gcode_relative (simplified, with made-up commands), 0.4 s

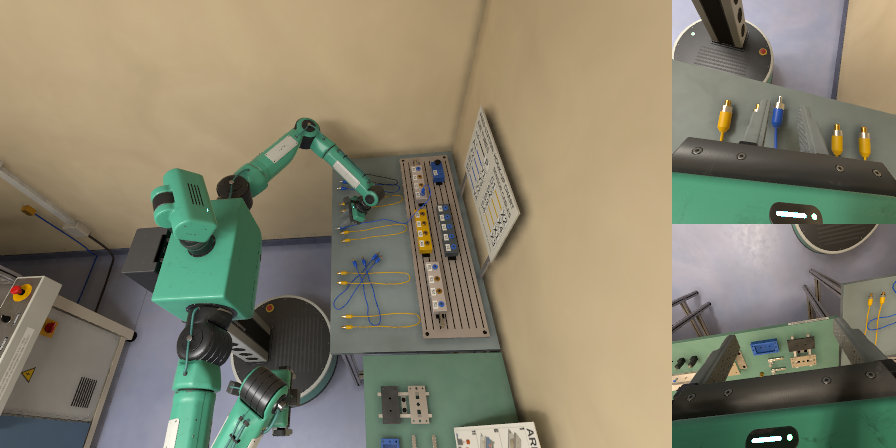R 299 -386 373, 0 0 -100, 0 100 0, 110. L 408 355 54, -68 -4 -73, -7 100 1, 32. Base. Camera 527 -484 1298, -10 55 -83, 99 0 -12

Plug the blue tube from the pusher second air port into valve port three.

T2 G91 G1 X-0.9 Y-0.7 Z-4.9 A0.0 B0.2 C0.0 S31.7
